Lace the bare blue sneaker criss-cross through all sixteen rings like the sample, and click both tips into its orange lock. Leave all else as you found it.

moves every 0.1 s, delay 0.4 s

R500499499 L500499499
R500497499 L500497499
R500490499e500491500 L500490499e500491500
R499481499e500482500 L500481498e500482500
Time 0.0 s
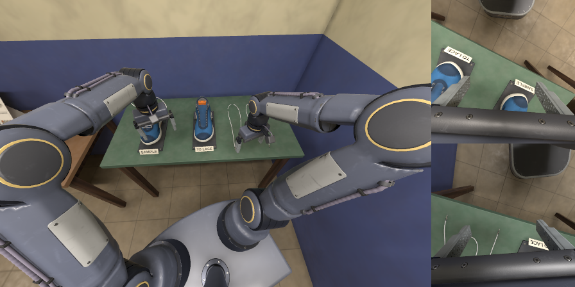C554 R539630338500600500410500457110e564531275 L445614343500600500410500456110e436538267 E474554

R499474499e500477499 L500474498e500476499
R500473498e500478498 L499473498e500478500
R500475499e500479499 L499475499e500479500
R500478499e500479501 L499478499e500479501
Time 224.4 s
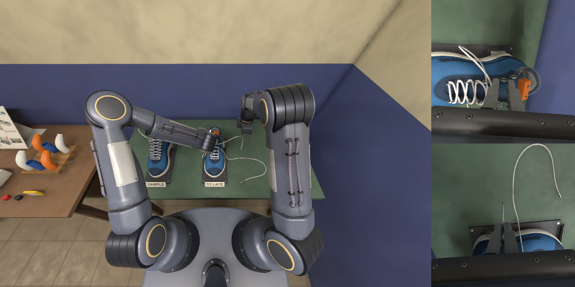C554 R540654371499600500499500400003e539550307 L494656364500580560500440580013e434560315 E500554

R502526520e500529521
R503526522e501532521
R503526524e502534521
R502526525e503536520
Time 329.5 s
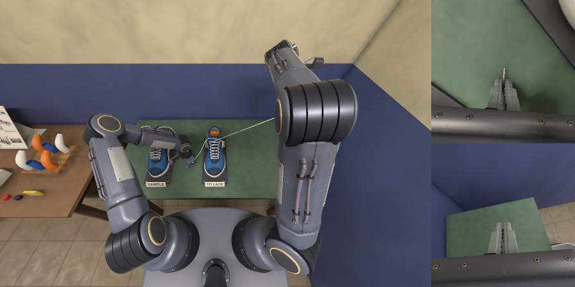C554 R588593360563577491486500401003e539537288 L462698349500600500436500576004e414584321 E500554

L494476496
L488452494e484467476
L484437494500501501500e483460469
L483439494498503503500e488464470
L483442497497504505500e494468474
L482445501497505506500
L480446504496507508500
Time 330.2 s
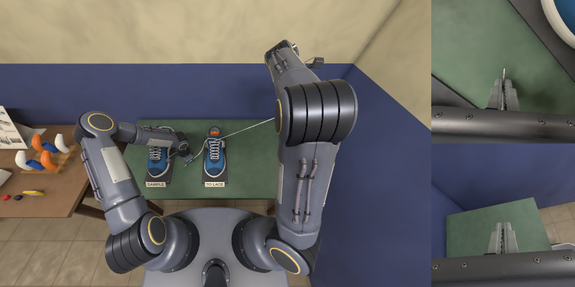C554 R588593360563577491486500401003e539537288 L458682348500600501436499577004e409573312 E500554

L479448505495508510500
L478447508494510513500
L478449510494511514500
L477450511494512514500e511491499
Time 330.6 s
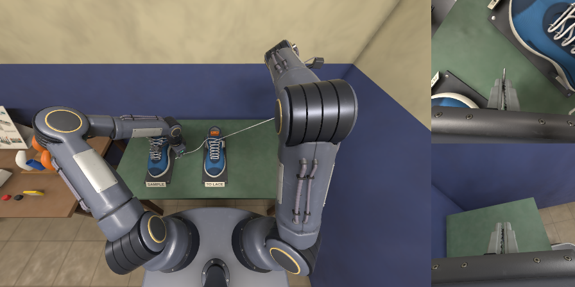C554 R588593360563577491486500401003e539537288 L451662348493600498440498580004e408561302 E500554

L476450511494512514500e510493500
L476450510494511515500e511494501
L476450510494511515500
L476451510494511514500
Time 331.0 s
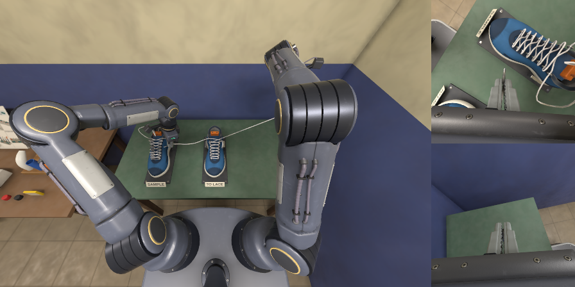C554 R588593360563577491486500401003e539537288 L442641352475597492454495588004e412554299 E500554

L476454509495511513500
L476454509495510513500e514490497
L476457507495509512500e517487495
L477463504496507509500e514487492
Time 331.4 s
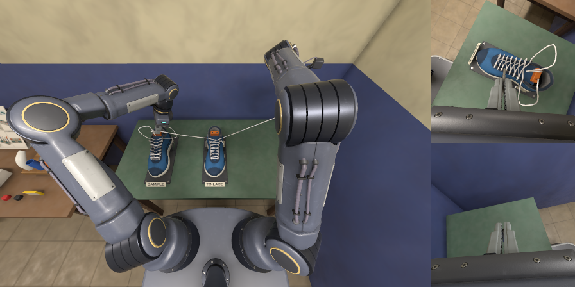C554 R588593360563577491486500401003e539537288 L431618357453588489471496596004e417551298 E500554

L478469502498505506500
L486482500
L493492499
hold
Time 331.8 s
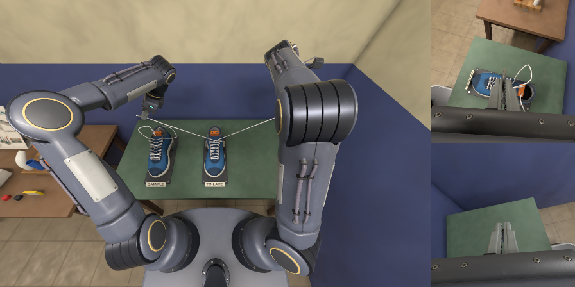C554 R588593360563577491486500401003e539537288 L421601360439578491484500599004e422546296 E500554

hold
R501525498501500507500 L517509503505498490500
R501552498502500514500 L535518509510497479500
R502566498503500518500 L547524513512496472500
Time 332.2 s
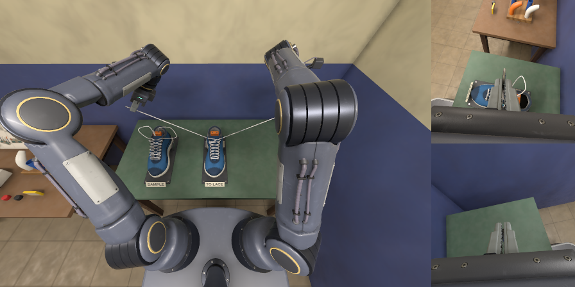C554 R588593360563577491486500401003e539537288 L417596361437577491487500599004e422545294 E500554

R502565499503500518500e518505512 L547524513512496471500
R501564499503500518500e519508515 L546523512512496471500
R500563498503500518500e522510518 L545522511512496471500
R501564498503500519500e526513520 L545522511513496470500
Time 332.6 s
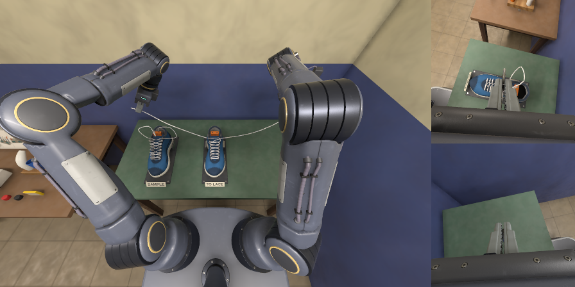C554 R589607360553584492486499401003e544537291 L426601364453588497484494598004e421545294 E500554

R501566498503500519500e529517523 L545522511513496470500
R501565498503500517500e530521525 L543521511512496470500
R501564499503500515500e530525526 L542522511512496470500
R501563499502500512500e527529527 L540521510512496470500
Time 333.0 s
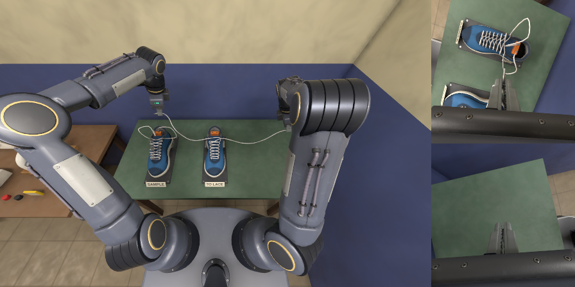C554 R589638360527596496486499401003e553541298 L447612370496599514473486595004e415546291 E500554

R501562499502500509500e524533527 L539520508513496471500
R500559499502499505500e518534526 L536518506512496471500
R498556499501500503500e512536525 L534516504512497471500
R493550500e505534523 L532515503512497471500
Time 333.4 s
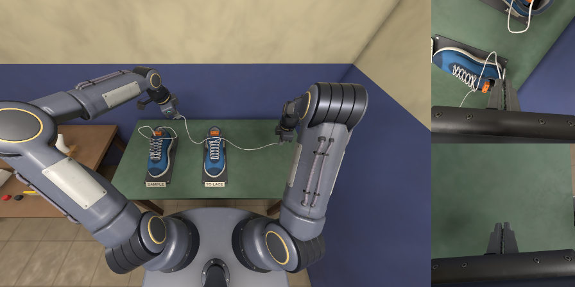C554 R590662360507600498486499401003e565551308 L462620374530591529462483591004e408550289 E500554

R489544501e499531520 L530514502513496471500
R491529501 L529513501512496470500
R497515500501499500517 L528513500512496471500
R500504499 L526513500511496474500
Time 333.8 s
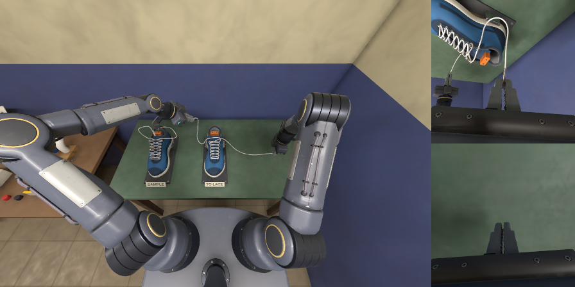C554 R589686359500600500486500401003e570566319 L477627377560566545452486586004e396563292 E500554

R500501498500500500500 L524515500510497477500
R500499499 L520517501508497481500
L516518502506498486500
L513519503504499491500
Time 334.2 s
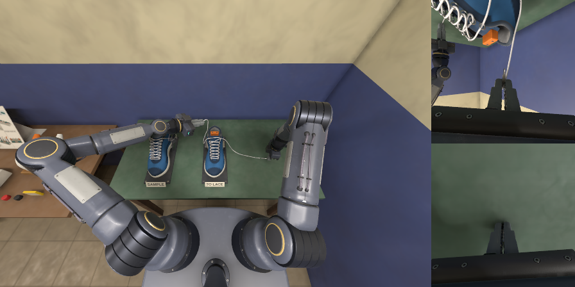C554 R587697360500600500486500401003e571572322 L489633378577529557443493582004e384600298 E500554

R499499499 L510518503
R493499500 L505513501
R487499501 L502504499
R483499501 L500500499
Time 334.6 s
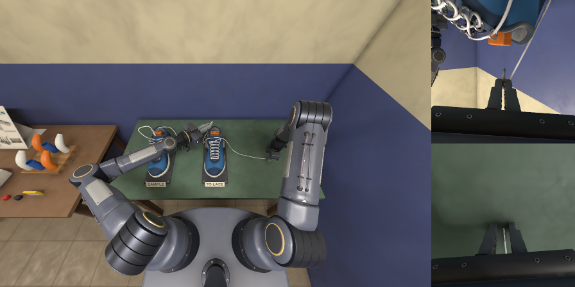C554 R586697360500600500486500401020e570572322 L497641379579502561439499579004e387637297 E500554

R484499501
R490500501
R496500500
hold
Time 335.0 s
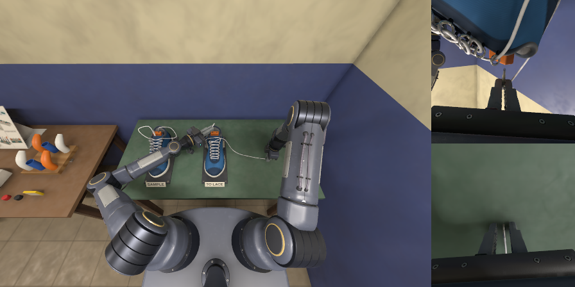C554 R582697360500600500486500401020e567571323 L498645380579502561439500579004e389642297 E500554

hold
hold
hold
hold
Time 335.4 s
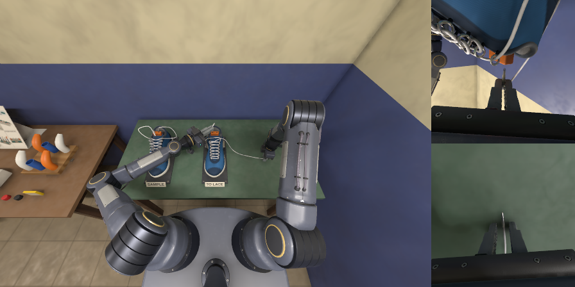C554 R579697361500600500486500401020e565571323 L498645380579502561439500579004e389641297 E500554

hold
hold
hold
L501501499
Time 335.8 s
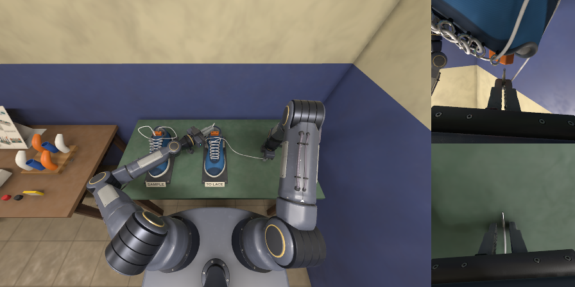C554 R579697361500600500486500401020e565571323 L498645380579502561439500579004e389641297 E500554

L501504499
L501506499
L500507499
L500504499
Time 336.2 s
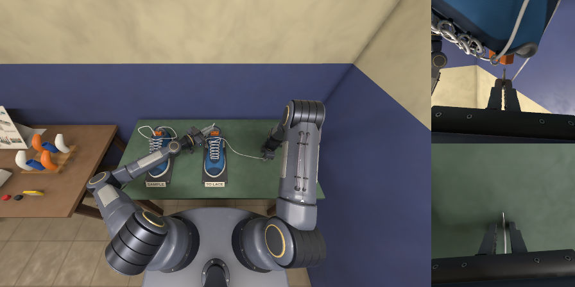C554 R579697361500600500486500401020e565571323 L498645380579502561439500579004e389642297 E500554

hold
hold
hold
L500503499
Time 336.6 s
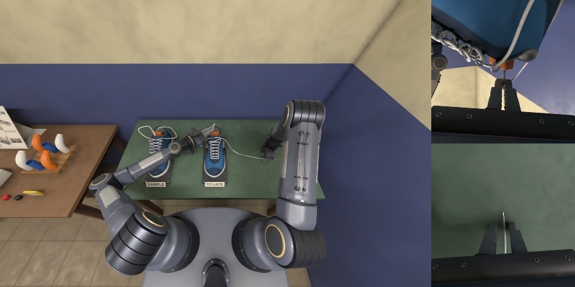C554 R579697361500600500486500401020e565571323 L499647380579502561439500579004e390645296 E500554

L500507499
L500508499
L500509499
hold
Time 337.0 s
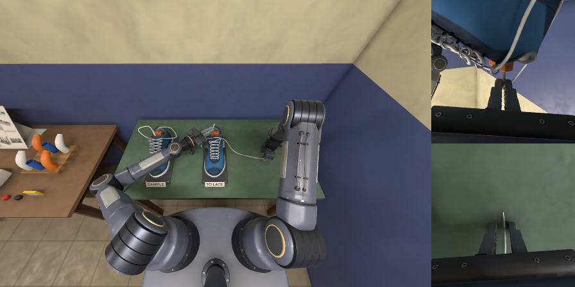C554 R579697361500600500486500401020e565571323 L499648380579502561439500579004e390645296 E500554

L500505499499500500500
hold
hold
hold
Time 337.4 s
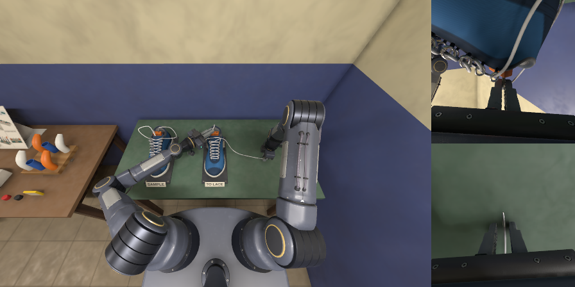C554 R579697361500600500486500401020e565571323 L498650380579500561439499579004e392650295 E500554

hold
hold
hold
hold
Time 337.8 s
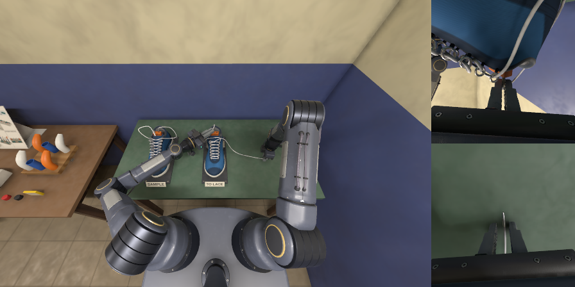C554 R579698361500600500486500401020e565571323 L498650380579500561439500579004e392650294 E500554

hold
hold
hold
hold
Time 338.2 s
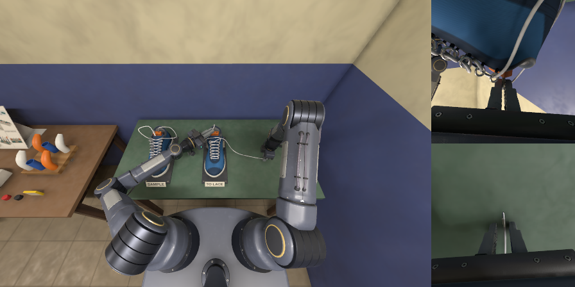C554 R579697361500600500486500401020e565571323 L498650380579500561439500579004e392650294 E500554

hold
hold
hold
hold
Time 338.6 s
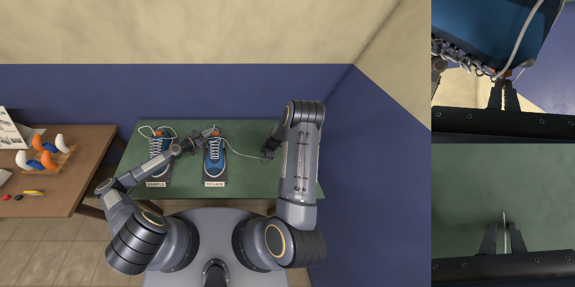C554 R579697361500600500486500401020e565571323 L498650380579500561439500579004e392650294 E500554

hold
hold
hold
R499499498500501500500 L501503499499500501515
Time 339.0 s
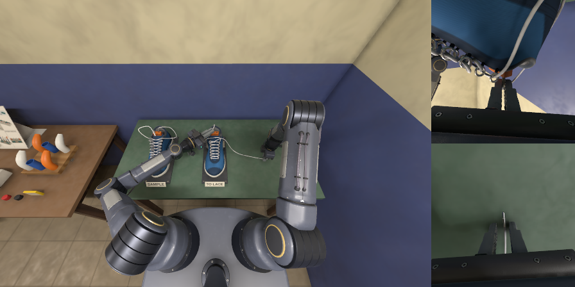C554 R579697361500600500486500401020e565571323 L498650380579500561439500579004e392650294 E500554

R499500497 L501501499
R499501498
R500502499 L500501499499500501500
hold
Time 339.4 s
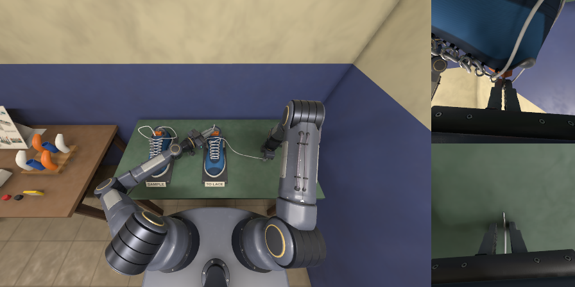C554 R579697361500600500486500401020e565571323 L498650380579500561439500579004e392650294 E500554

hold
hold
R500500499500500500480 L501499499
hold
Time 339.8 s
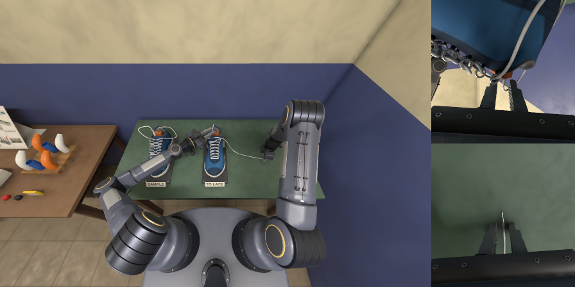C554 R579698360500600500485500401020e565571323 L498650380579501561439500579019e391648295 E500554

hold
hold
hold
hold
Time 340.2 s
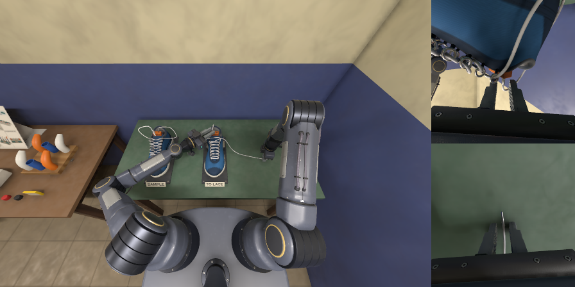C554 R579698360500600500485500401020e565571323 L499650380579501561439500579019e391648295 E500554

L498499498500500500514
L490495492499499501500
L481490486498498503500
L476483482495496505500
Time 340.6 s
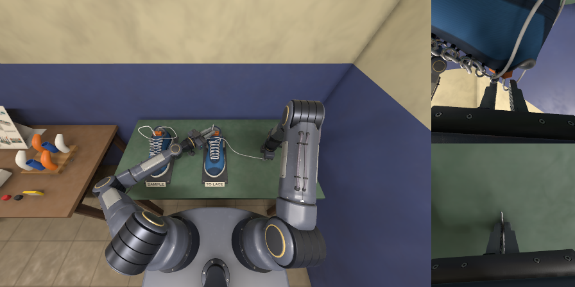C554 R579698360500600500485500401004e565571323 L499650380579501561439500579019e391648295 E500554

L474476482493495507540
L473473483491493509540
L473471484490492510540
L473470484490492511540
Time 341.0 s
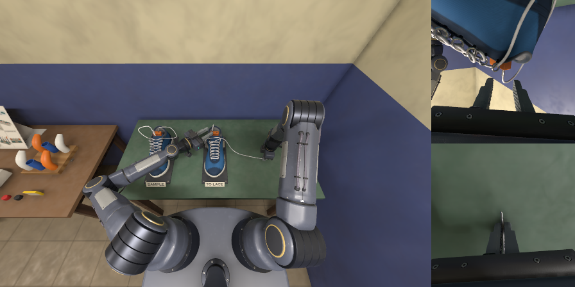C554 R579698360500600500485500401004e565571323 L492646376577507564436501577033e383635293 E500554

L473467484489492511534
L473467484489492511500
L474467485490492511500
L482478489493495508500
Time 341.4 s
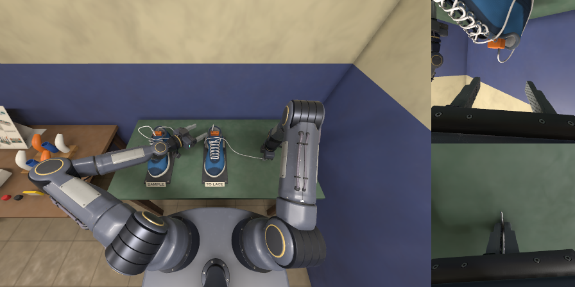C554 R579698360500600500485500401004e565571323 L479633368566529570427502568097e380591289 E500554

hold
hold
L500499500
R499498499
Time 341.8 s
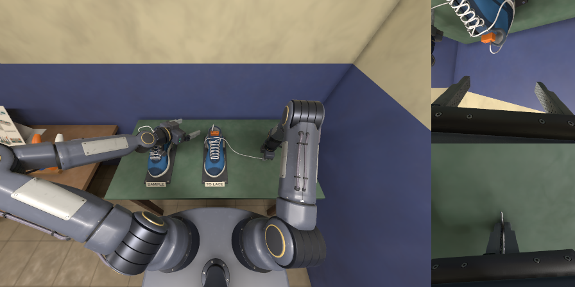C554 R579698361500600500485500401004e565571324 L470623363555544571421500561110e391557274 E500554

R492479502
R483456506
R477442508501501501500e480463479
R475440508501501502500e483465476
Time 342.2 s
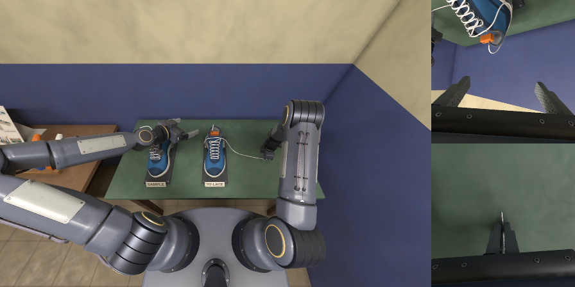C554 R579698360500600500485500401004e565571323 L470623363555545570421500561110e391556273 E500554

R472443508501501507500e494469475
R469444509503501512500e506472474
R466446510505502518500
R462446511507503523500
